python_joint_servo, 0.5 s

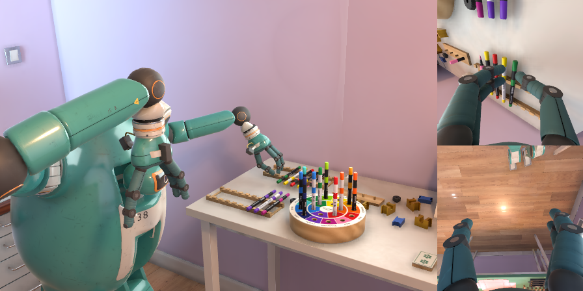R joints 107 78 -60 128 122 -99 0, 302 -189 334, 0 0 -100, 18 98 0, 126, tips 0 -75 146, 12 74 147, -12 74 147. L joints -28 47 51 98 75 -72 -41, 222 682 62, 53 6 -85, -84 15 -52, 17, tips 0 17 146, 12 -16 147, -12 -16 147. Torso joints 478. Base. Camera 829 -924 764, -44 84 -33, 89 45 -5
right.servo_j([1.874, 1.353, -1.052, 2.241, 2.124, -1.724, -0.007])
right.gripper.move(0.126)
right.move_thumb(0.000, -0.075, 0.146)
right.move_index(0.012, 0.074, 0.147)
right.move_middle(-0.012, 0.074, 0.147)
left.servo_j([-0.493, 0.826, 0.894, 1.708, 1.307, -1.253, -0.717])
left.gripper.move(0.017)
left.move_thumb(0.000, 0.017, 0.146)
left.move_index(0.012, -0.016, 0.147)
left.move_middle(-0.012, -0.016, 0.147)
torso.move(0.478)
base.move(0.000, 0.000, 0.000)

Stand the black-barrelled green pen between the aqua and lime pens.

left.servo_j([-0.486, 0.803, 0.867, 1.693, 1.277, -1.216, -0.748])
left.move_index(0.012, -0.017, 0.147)
